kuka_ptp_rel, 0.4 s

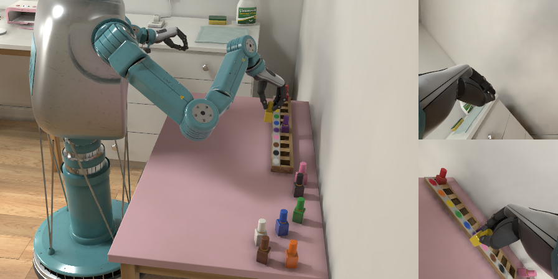R joints 55 43 -33 115 32 -98 51, 566 -281 868, 0 0 -100, 97 -25 0, 9, tips 15 35 124, 22 60 125, 4 59 125. L joints 20 88 -53 138 -47 -60 118, 476 337 854, 71 1 -71, -71 -1 -71, 0, tips 14 -43 124, 21 -53 125, 4 -49 125. Torso joints 197. Base. Camera -112 -1529 1560, 31 81 -51, 94 -34 3

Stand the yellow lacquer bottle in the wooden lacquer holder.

R: PTP_REL {A1 5.65, A2 -9.45, A3 -5.23, A4 -7.42, A5 -4.05, A6 -0.27, A7 -0.87}
R: GRIP(0.0)
